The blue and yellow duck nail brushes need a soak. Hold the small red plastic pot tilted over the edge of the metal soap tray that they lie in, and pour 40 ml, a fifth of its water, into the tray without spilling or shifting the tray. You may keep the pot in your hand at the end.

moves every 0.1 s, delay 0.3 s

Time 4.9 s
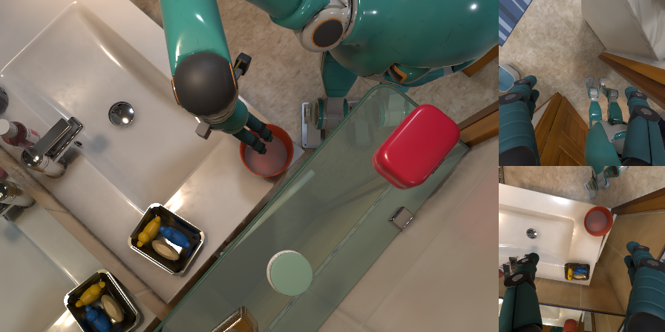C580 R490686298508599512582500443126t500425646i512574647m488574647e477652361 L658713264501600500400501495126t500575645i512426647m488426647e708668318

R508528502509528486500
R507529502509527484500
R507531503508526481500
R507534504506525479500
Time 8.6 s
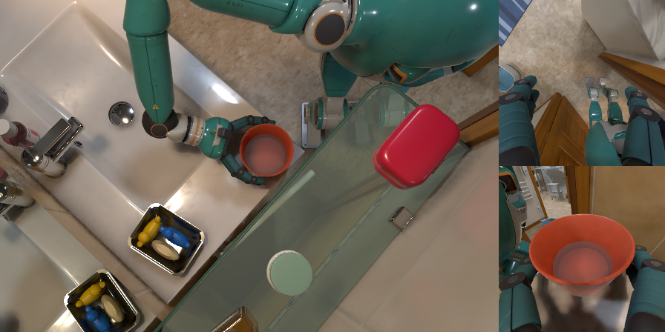C580 R507752300591538481479500402111t500435646i512563647m488563647e461672359 L658713264501600500400501495126t500575645i512426647m488426647e708668318

Rt500503500i500502500m500496500
Rt500503500m500496500
Rt500503500m500496500
Rt500503500m500496500
Rt500498500m500496500
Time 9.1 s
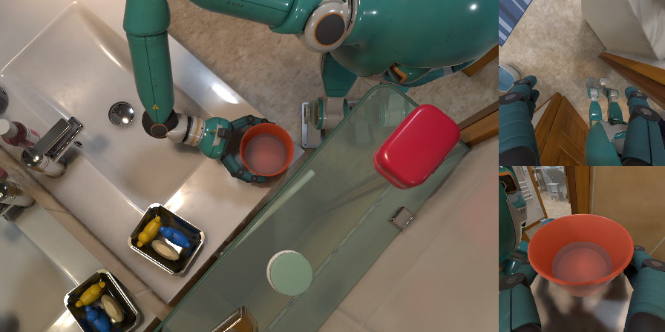C580 R507752300591538481479500402105t500438646i512562647m488558647e461672359 L658713264501600500400501495126t500575645i512426647m488426647e708668318

Rt500507501i500495501m500495501
Rt500516501i500488502m500489501
Rt500524501i500482502m500484501
Rm500483501
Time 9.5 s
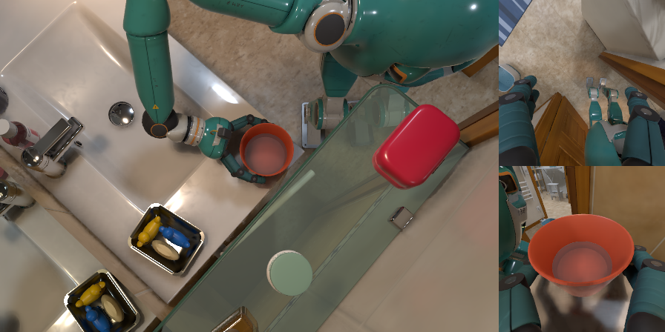C580 R507752300591538481479500402104t500439646i512564647m488556647e461672359 L658713264501600500400501495126t500575645i512426647m488426647e708668318

Rt500522500i500484501m500481500
hold
hold
hold
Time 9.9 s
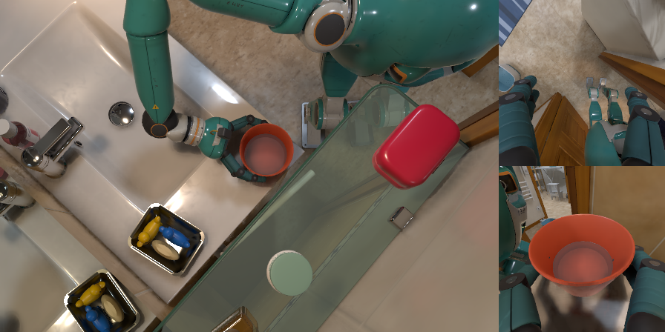C580 R507752300591538481479500402099t500442646i512560648m488556647e461672359 L658713264501600500400501495126t500575645i512426647m488426647e708668318

R499493498
R497485494500502500500
R491478484500507500500
R485475476500512499500
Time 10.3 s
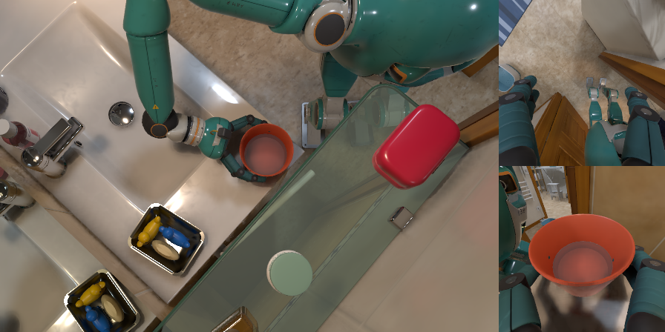C580 R507752300591538481479500402098t500442646i512560647m488555647e461672359 L658713264501600500400501495126t500575645i512426647m488426647e708668318

R483477473500515499500e504495512
R483481473500517500500e504496513
R485486475499518500500
R486489478499518500500
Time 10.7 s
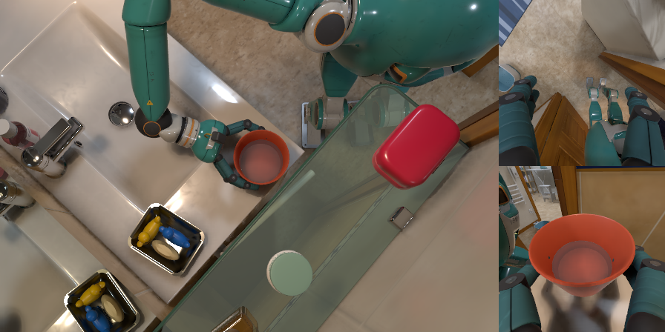C580 R502742291587538469467500406098t500442646i512560647m488555647e463669364 L658713264501600500400501495126t500575645i512426647m488426647e708668318

R487491480500518500500
R487492482500518500500
R487495484500518500500
R487497486499518500500
